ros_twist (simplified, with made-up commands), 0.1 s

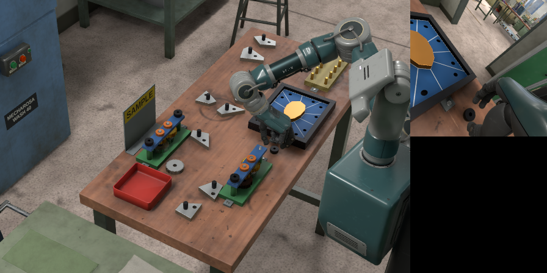R 439 -197 42, -1 2 -100, -84 -54 0, 33, tips 15 23 124, 24 71 126, 6 70 125, -10 39 65, -22 39 59. Base. Camera -361 1112 1347, 48 -59 -65, -76 -65 3

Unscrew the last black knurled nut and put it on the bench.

twist: {linear: {x: -0.008, y: 0.074, z: 0.192}, angular: {x: -0.07, y: 0.02, z: -0.52}}
gripper: {position: 0.033}
thumb: {thumb_x: 0.000, thumb_y: 0.000, thumb_z: 0.000}
index: {index_x: 0.000, index_y: 0.000, index_z: 0.000}
middle: {middle_x: 0.000, middle_y: 0.000, middle_z: 0.000}
ring: {ring_x: 0.000, ring_y: 0.000, ring_z: 0.000}
little: {little_x: 0.000, little_y: 0.000, little_z: 0.000}
cmd_vel: {linear: {x: 0.000, y: 0.000}, angular: {z: 0.00}}
